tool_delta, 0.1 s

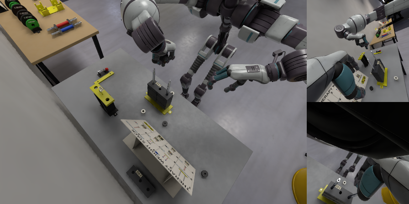R 65 507 507, 2 100 -1, 70 -1 71, 0, tips 33 55 103, 25 62 155, 8 54 95. L 311 495 371, -30 95 4, 95 30 -11, 66, tips 22 -15 153, 30 -101 154, 5 -102 155. Base. Camera 881, 3 87 50, 100 -3 0

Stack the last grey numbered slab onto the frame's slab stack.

R500500500t499499499i500497500m500500499 L500500500t500501500i500500500m500501500 B509504500
